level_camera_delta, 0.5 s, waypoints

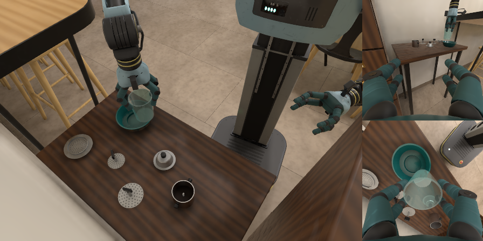R -144 514 464, 1 100 -1, 98 0 21, 54, tips 19 -35 131, 19 36 131, -19 35 131, -19 -35 131. L 359 589 446, -92 8 -38, -38 -2 92, 85, tips 19 51 131, 19 -51 131, -19 -51 131, -19 51 131. Base. Camera 654, -4 80 60, 100 5 0

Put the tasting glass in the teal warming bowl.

R457518526502500501485t500509499i500485497m500487498r500514497 L500500500500500500501t500500500i500500500m500500500r500500500 B500500500
